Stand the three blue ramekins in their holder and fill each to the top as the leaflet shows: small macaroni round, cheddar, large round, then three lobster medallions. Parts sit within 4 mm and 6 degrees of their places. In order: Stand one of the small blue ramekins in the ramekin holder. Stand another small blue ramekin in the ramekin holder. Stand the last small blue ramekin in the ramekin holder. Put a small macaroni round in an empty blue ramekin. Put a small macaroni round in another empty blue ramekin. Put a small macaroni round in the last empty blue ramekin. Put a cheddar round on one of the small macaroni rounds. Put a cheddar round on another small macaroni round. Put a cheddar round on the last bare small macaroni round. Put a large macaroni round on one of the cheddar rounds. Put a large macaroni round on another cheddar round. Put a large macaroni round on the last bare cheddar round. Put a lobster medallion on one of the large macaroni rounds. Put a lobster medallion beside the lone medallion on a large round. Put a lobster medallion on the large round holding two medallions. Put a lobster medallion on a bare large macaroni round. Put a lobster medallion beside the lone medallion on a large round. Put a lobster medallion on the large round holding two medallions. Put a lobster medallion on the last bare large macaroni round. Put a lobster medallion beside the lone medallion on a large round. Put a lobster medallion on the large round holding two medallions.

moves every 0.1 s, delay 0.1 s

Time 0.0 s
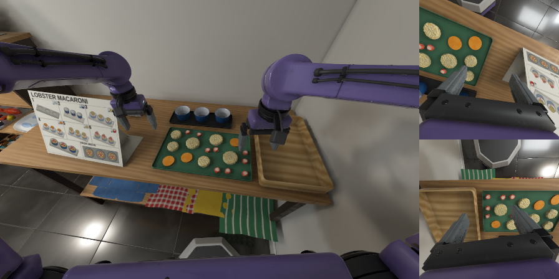C550 R536589318500600500400500496094e602524267 L433598349500600500400500496094e419516271 E498549

hold
R500496503e500502503
R499491507e501505507
R499484514e498504509 L500500500
R499478520e492499509
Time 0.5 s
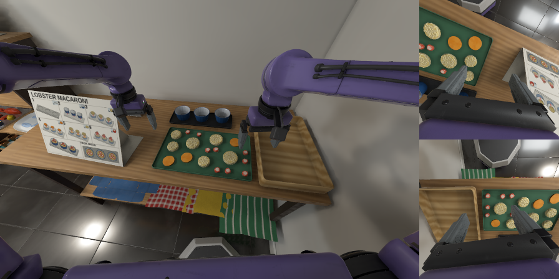C550 R536586320500600500400500496094e602525269 L433598349500600500400500496094e419516271 E498549

R498471525e486494508
R497467528e481492509
R497468528e480492510
R498471525e482493509
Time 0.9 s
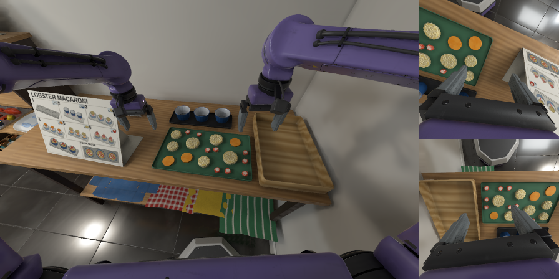C550 R536576329500600500400500496094e598523271 L433598349500600500400500496094e419516271 E498549

R499477520
R499483515
R500489509
R500495504
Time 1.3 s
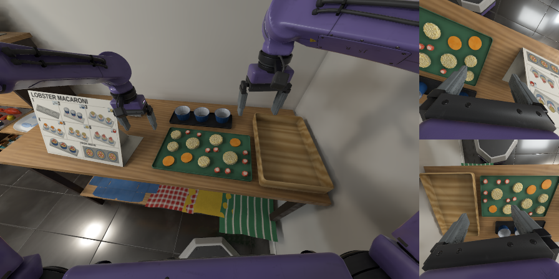C550 R535569336500600500400500496094e592521274 L433598349500600500400500496094e419516271 E498549

hold
hold
R500499500 L500499500
R500495500e500497501 L500496500e500496500
R500489500e500490501 L500489500e500489500
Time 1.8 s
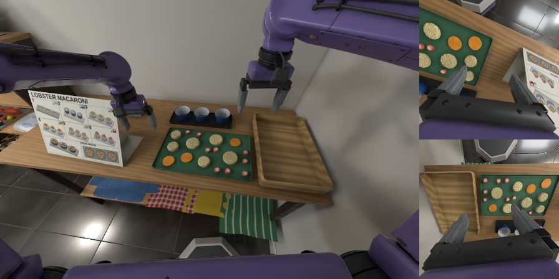C550 R535568337500600500400500496094e591521275 L433598349500600500400500496094e419516271 E498549

R500481500e500481500 L500481500e500481500
R500474500e499476499 L500474499e500476499
R500470499e498474499 L500470499e500474498
R499470499e498474499 L500470500e500475498
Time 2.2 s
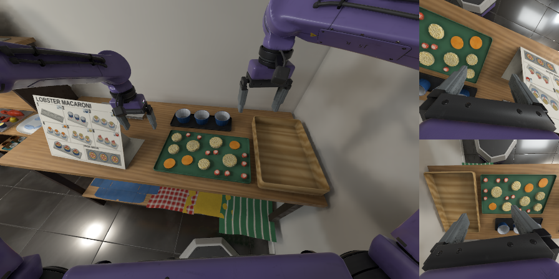C550 R535566337500600500400500496094e590520274 L432597349500600500400500496094e419516270 E498549

R500473500e499475500 L500473500e500476500
R500476500e500476500 L500476500e500476500
R500478500e500476500 L500477500e500476500
R500478500e500476500 L500477500e500476501
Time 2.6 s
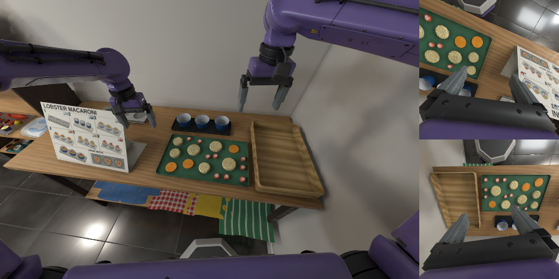C550 R535566337500600500400500496094e590520274 L432596349500600500400500496094e419516270 E498549

R500476500e500476500 L500476500e500476500
R500476500e500476500 L500477500e500476500
R500476500e500476500 L500476500e500476500
R500479500e501477501 L500479500e500476501
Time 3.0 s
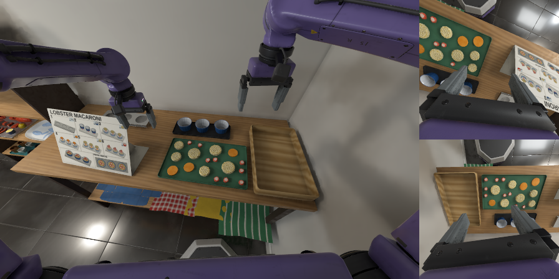C550 R535566337500600500400500496094e590520274 L432597349500600500400500496094e419516270 E498549

R500484500e503480502 L501484500e500479502
Re502488501
hold
R500500500
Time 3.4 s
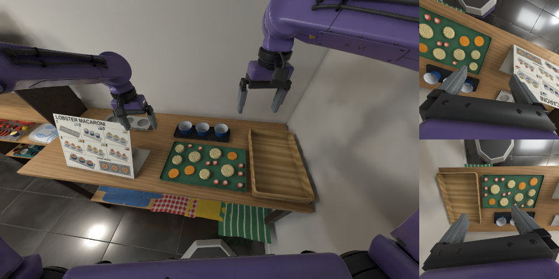C550 R535568337500600500400500496094e591521275 L433599349500600500400500496094e419516271 E498549

R500499500 L499499500
hold
hold
hold
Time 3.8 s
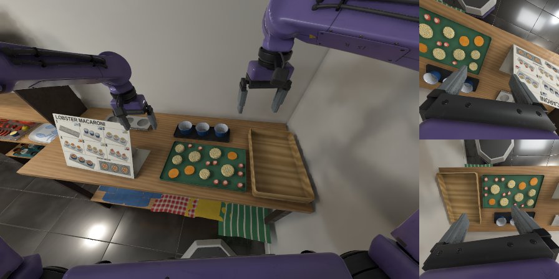C550 R535568337500600500400500496094e591521275 L433598349500600500400500496094e419516271 E498549

B500500506
B500500518
B500500532
L497500499 B500500544
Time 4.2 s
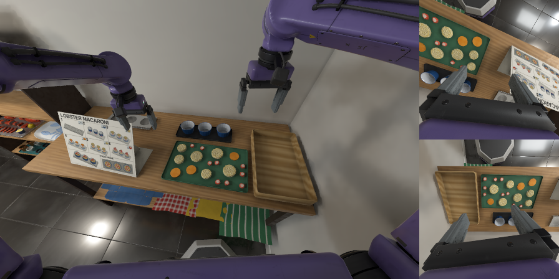C550 R535568337500600500400500496094e590521274 L432598349500600500400500496094e418516271 E498549

R497499500 B500500554
R497499500 B500500563
B500500569
B500500574
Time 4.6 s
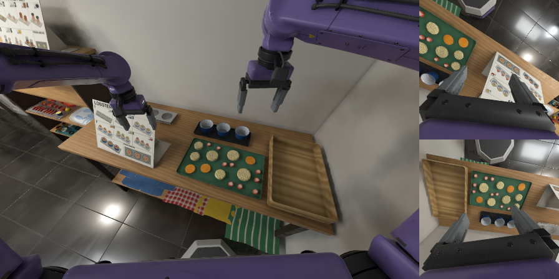C550 R535568337500600500400500496094e592521272 L432598349500600500400500496094e420516273 E498549

L499499499 B500500577
B500500578
R499500499 B500500576
B500500572
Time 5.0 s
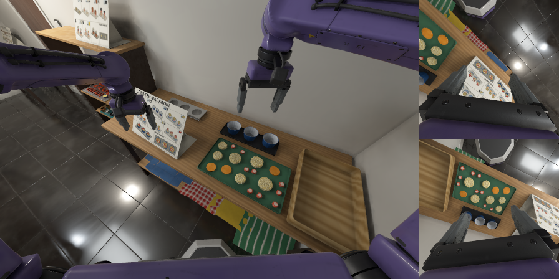C550 R535568337500600500400500496094e591520275 L432598349500600500400500496094e418516270 E498549

B500500566
B500500558
L502500500 B500500548
R502500500 B500500536
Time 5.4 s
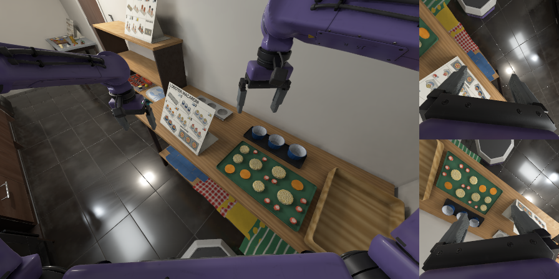C550 R535568337500600500400500496094e591520275 L432598349500600500400500496094e419516270 E498549

B500500524
L502499500 B500500511
R503500499 L503499501 B504500502
B513500499
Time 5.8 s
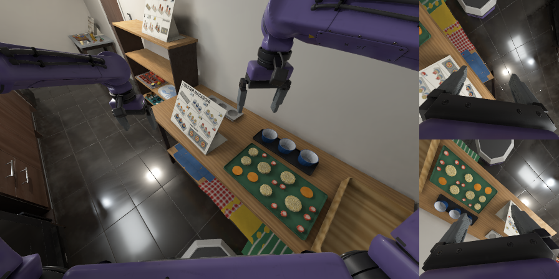C550 R535568337500600500400500496094e591520275 L432598349500600500400500496094e419516271 E498549

B523500499
B534500500
B543500500
B551500501
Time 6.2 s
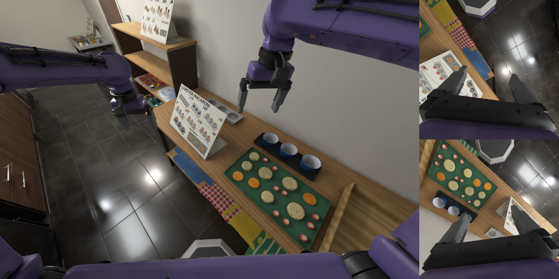C550 R535567337500600501400500496094e591521273 L433598350500600501400500496094e419516270 E498549

B558500501
B564500500
R500500501 B567500500
B568500501
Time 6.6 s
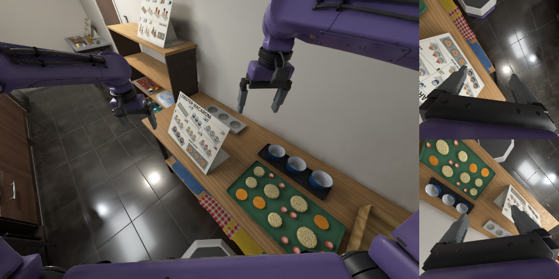C550 R535568337500600500400500496094e591521271 L433598349500600501400500496094e419516268 E498549

B568500501
B567500501
B563500501
B558500500
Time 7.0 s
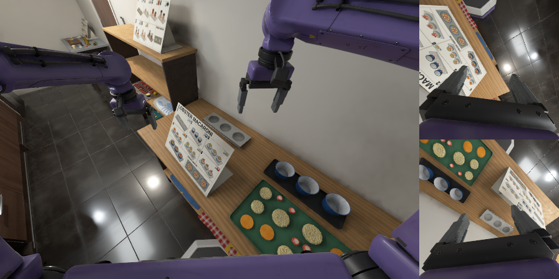C550 R535568337500600500400500496094e591520274 L433598349500600500400500496094e419516270 E498549

B551500500
B543500500
B533500500
B523500500
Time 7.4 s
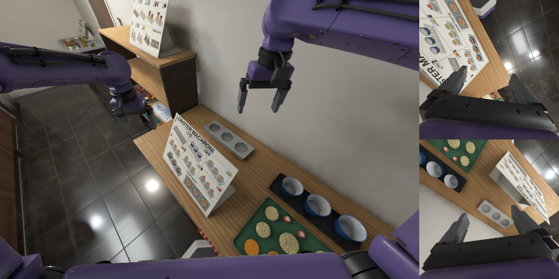C550 R535568337500600500400500496094e591520273 L433598349500600500400500496094e419516270 E498549

B512500501
B504500498
L500498496 B500500492
B499500482
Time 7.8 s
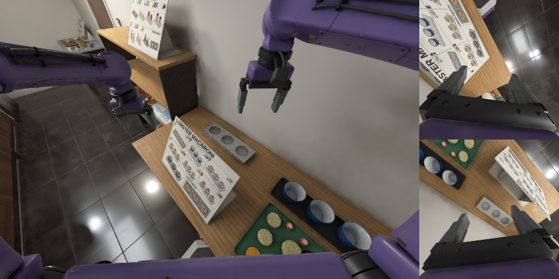C550 R535568337500600500400500496094e591520274 L433598349500600500400500496094e419516270 E498549

B499500472
R502501502 L502501502 B500500463
B500500455
R502500500 B500500448
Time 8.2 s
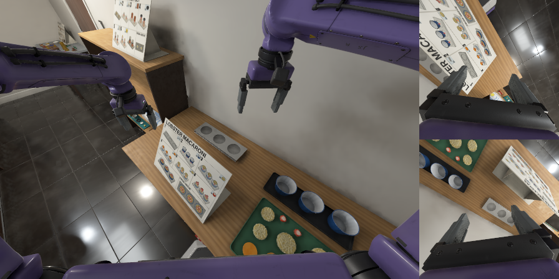C550 R535568337500600500400500496094e590520276 L433598349500600500400500496094e418516269 E498549

L501499499 B500500440
B500500434
R501500499 L501499500 B500500429
B500500425
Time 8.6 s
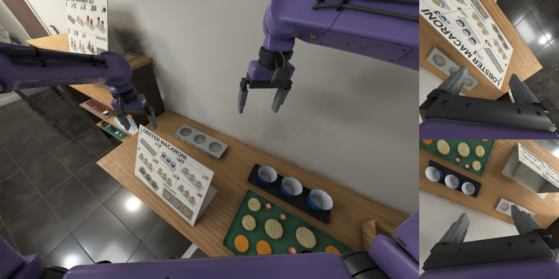C550 R535568337500600500400500496094e590521277 L433598349500600500400500496094e418516269 E498549

R501500500 L501500500 B500500421
B500500418
L501499499 B500500417
B500500417
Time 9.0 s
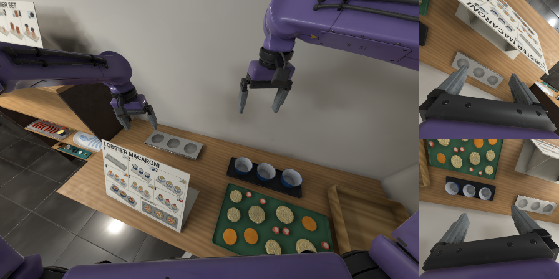C550 R535568337500600500400500496094e589521277 L433598349500600500400500496094e417516268 E498549

B500500417
B500500419
B500500422
B500500427
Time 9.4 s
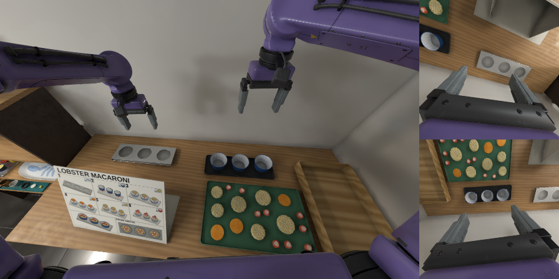C550 R535568337500600500400500496094e591521274 L433598349500600500400500496094e419516271 E498549

B500500432
B500500438
L499500499 B500500444
B500500452
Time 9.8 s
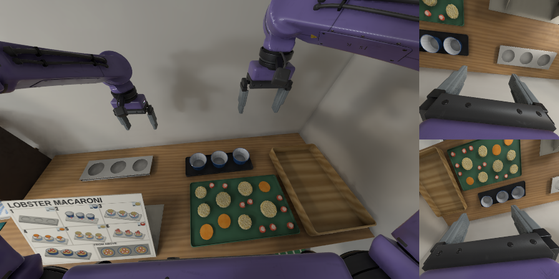C550 R535568337500600500400500496094e591521274 L433598349500600500400500496094e419516271 E498549

R499500500 B500500460
B500500469
L498500500 B500500478
R498499500 B500500488
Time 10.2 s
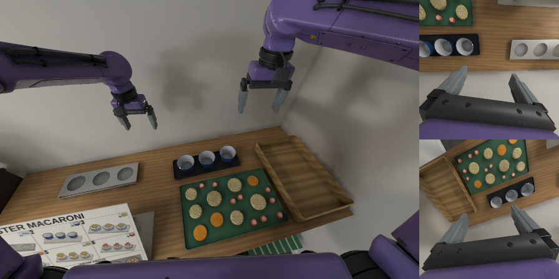C550 R535568337500600500400500496094e590521275 L433598349500600500400500496094e418516270 E498549

L498500499
R498500500
hold
hold
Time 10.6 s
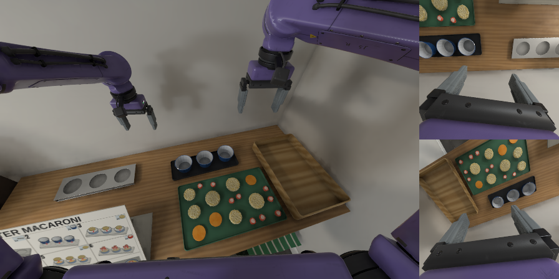C550 R535568337500600500400500496094e591520274 L433598349500600500400500496094e419516271 E498549

L500500500
hold
hold
hold
L505507499500501501477
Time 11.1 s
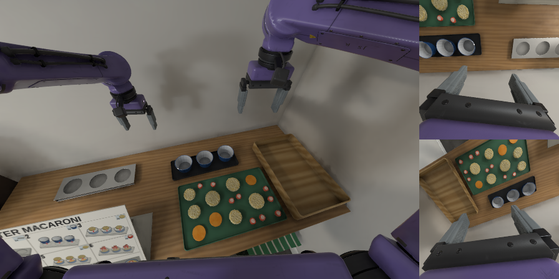C550 R535568337500600500400500496094e591520274 L432598349500600500400500496094e419516271 E498549

L512515499500503502460
L521527499500505503463
L528535499500506503471
L533543498501506504500
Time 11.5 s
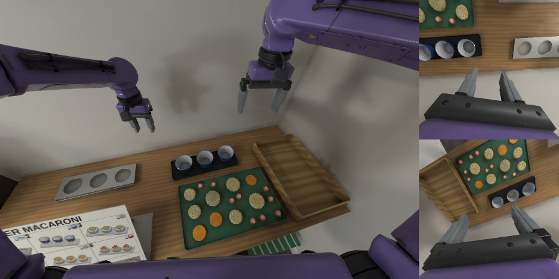C550 R535568337500600500400500496094e591520275 L438605349497600500400497500034e423517274 E498549

L536547497501506504500
L538550497501507504500
L538550497501507504500
L539550498501507504500
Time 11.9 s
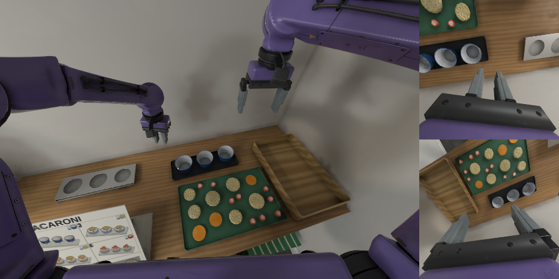C550 R535568337500600500400500496094e591520274 L449620348493600501401493507026e431520280 E498549

L538550498501506504500
L538549498501506503500e533527522
L538548498501506503500e533529519
L534543498501507504500e532529516
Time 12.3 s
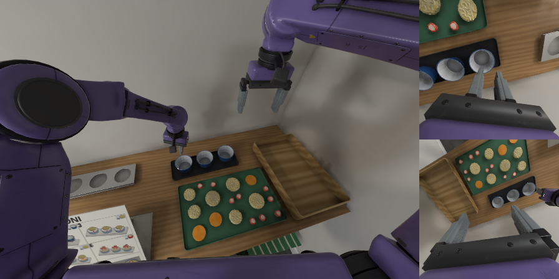C550 R535568337500600500400500496094e591520274 L465641347487599502402487516026e447532290 E498549

L529538498501507504500e526527513
L522528499501506503500e515523511
L516520499501504502500e506518509
L508511500e501510506
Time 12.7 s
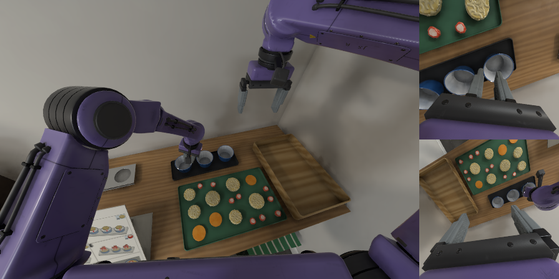C550 R535568337500600500400500496094e590520274 L475654347482598504405482524026e454541295 E498549

hold
hold
hold
hold
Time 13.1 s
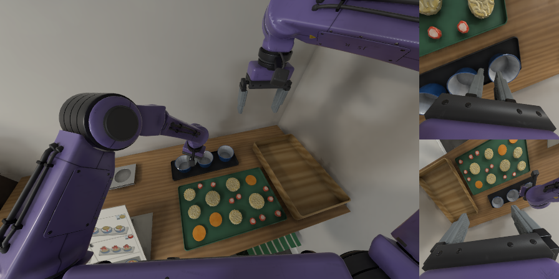C550 R535568337500600500400500496094e591521275 L477656347482598505405481525026e454542296 E498549

L499506500
L498512501
L497518501e497513507
L496520502e494516509
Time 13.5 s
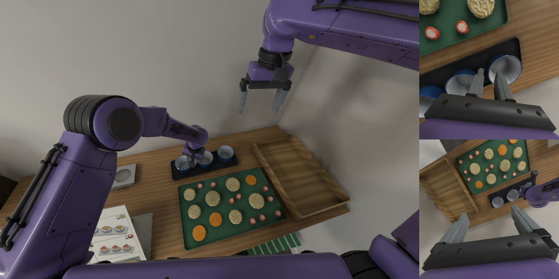C550 R535568337500600500400500496094e591521275 L476660347482598505405481525026e454544297 E498549

L496521502e495517509
L496519501e499514506
L497515501e501510504
L498511500e501508503
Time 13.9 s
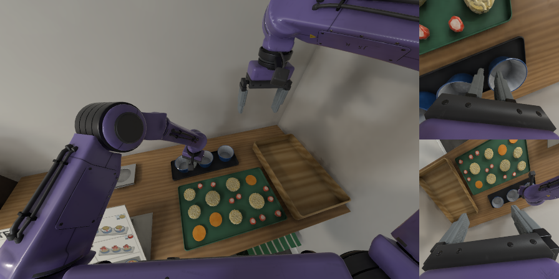C550 R535568337500600500400500496094e591520274 L475666347482598505405481525026e453549299 E498549

L499507500
L499504500
hold
hold
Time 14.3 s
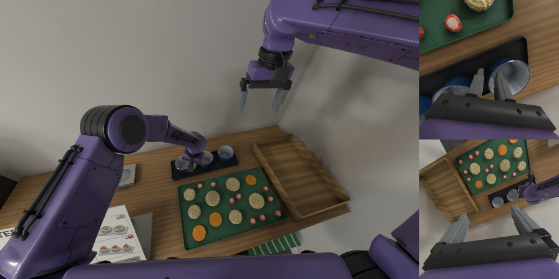C550 R535568337500600500400500496094e591520274 L474669348482598505405481525026e453551300 E498549

L500500500500501500474
hold
hold
hold
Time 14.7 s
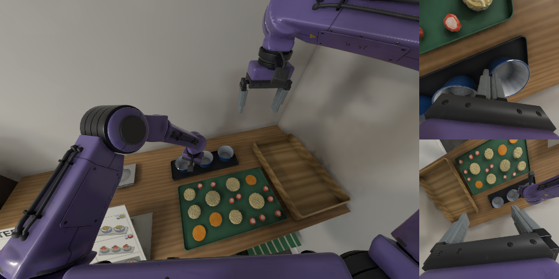C550 R535568337500600500400500496094e591520275 L474669348482598505405481526005e453551300 E498549

hold
hold
L500492499
L500482499
L500468500
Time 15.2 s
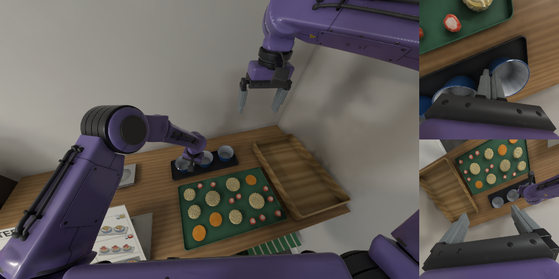C550 R535568337500600500400500496094e591520274 L474668347482598505405481526005e453551300 E498549

L498461500
L491462498
L480468496
L464477493e474476490
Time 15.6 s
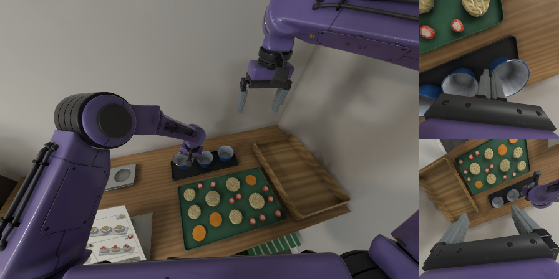C550 R535568337500600500400500496094e591520275 L472655347482598505405482526005e448539295 E498549

L451484490e468478490
L442491488e464481490
L439495486e465485489
L438497486e465488488
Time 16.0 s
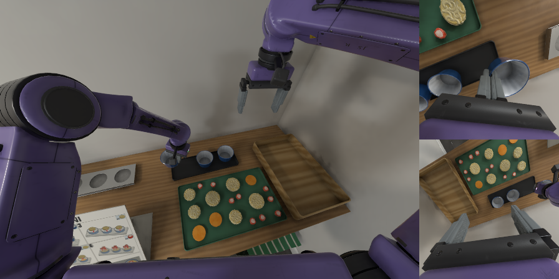C550 R535568337500600500400500496094e591520274 L457650344483598505405482526005e439533292 E498549

L439498486e465490488
L439499487e465492488
L439500487e465494487
L438500487e465496485
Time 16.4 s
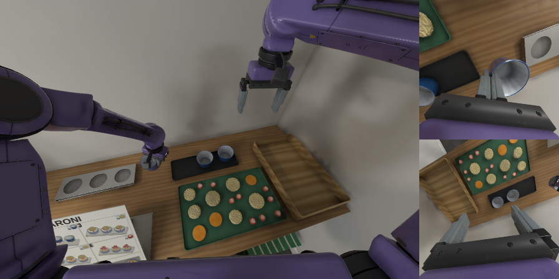C550 R535568337500600500400500496094e591521274 L431649339483598505405482526005e422529287 E498549

L438499486e465498484
L439499486e465499482
L439499486e465501481
L439499487e465504480
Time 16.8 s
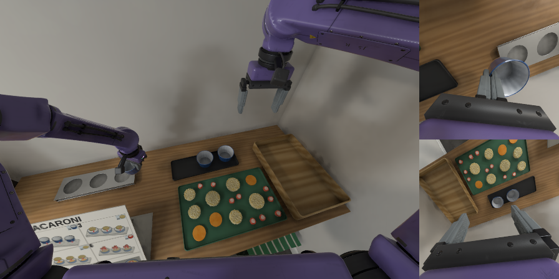C550 R535568337500600500400500496094e591521274 L411649334483598505405482526005e411528282 E498549

L439499487e466505479
L439499487e467507478
L439499487e468509477
L438499487e469511477
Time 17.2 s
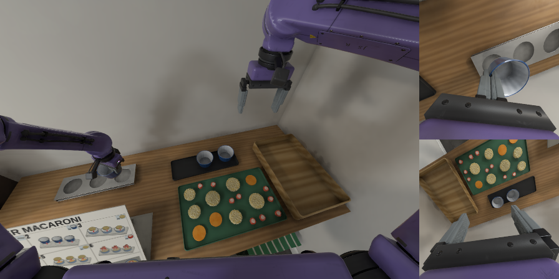C550 R535568337500600500400500496094e591520274 L389649329483598505405482526005e398530273 E498549

L439499486e470513476
L439500487e472515477
L439501486e474517478
L439502487e476520480
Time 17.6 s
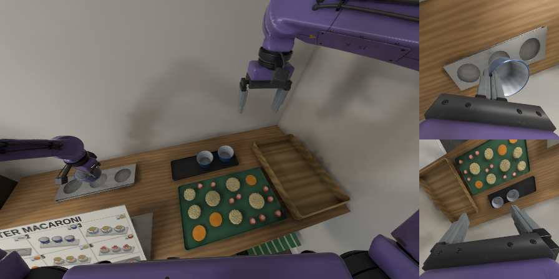C550 R535568337500600500400500496094e591520274 L363649324483598505405482526005e383537262 E498549

L441504487e478522482
L448507489e481523487
L457511491e485522492
L473514495e490518498
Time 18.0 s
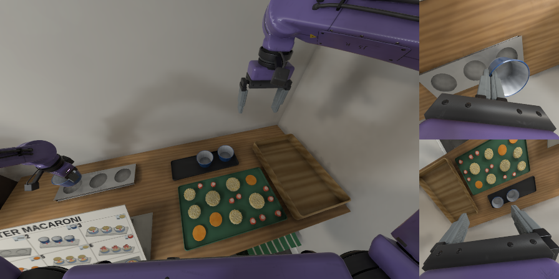C550 R535568337500600500400500496094e591520274 L342651319483598505405482526005e376545256 E498549

L487515497e494514503
L497510500e498507504
hold
hold
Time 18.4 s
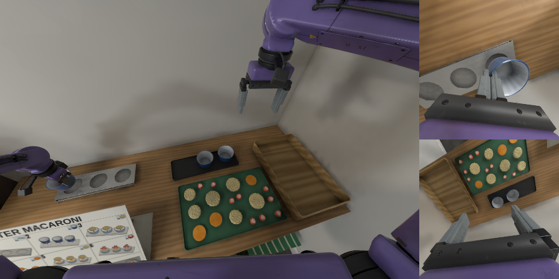C550 R535568337500600500400500496094e591520274 L337657318482598505405482526005e374549257 E498549

hold
L500499500
L500500500
L500504500500500501500
L500509501
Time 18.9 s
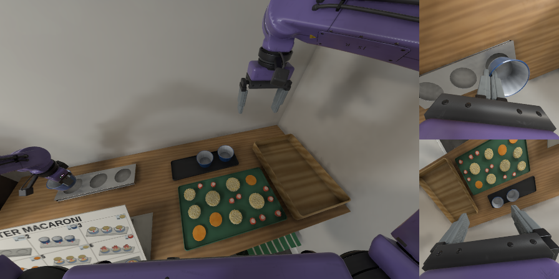C550 R535568337500600500400500496094e591520274 L337657318482598505405481526005e374549257 E498549

L500514501500500502500
L499516501
L499516501
L499515501500499501500
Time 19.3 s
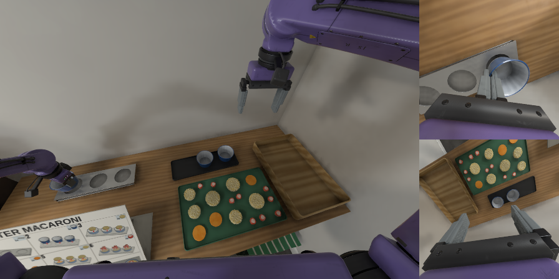C550 R535568337500600500400500496094e591520274 L336662319480598505406480526005e374553260 E498549

L500513501
L500511500500500501500
L501508500
L501507499
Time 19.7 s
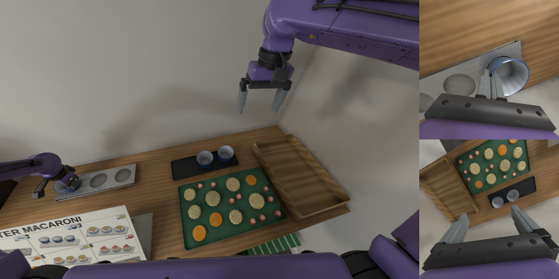C550 R535568337500600500400500496094e591520274 L336667319480598504405479525005e374555262 E498549

L500504500
L500503500500500500514
hold
hold
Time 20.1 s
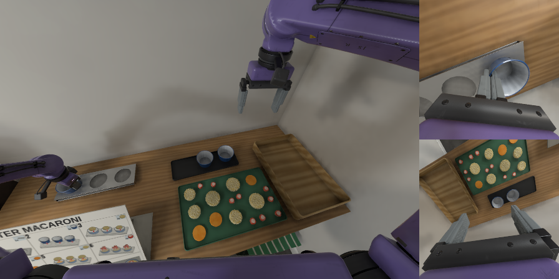C550 R535568337500600500400500496094e591520274 L336669319480598505406479526005e374556263 E498549

hold
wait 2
L502491499
L505482499e500488491
L513474501500499499500
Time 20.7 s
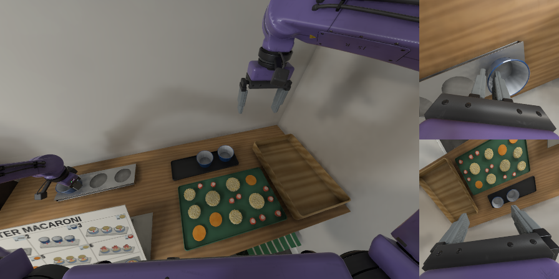C550 R535568337500600500400500496094e591520274 L336667319480598505406479526019e374554262 E498549

L522473502500497498500
L537476507500496497500
L550483511500495496500
L559490514500494495500
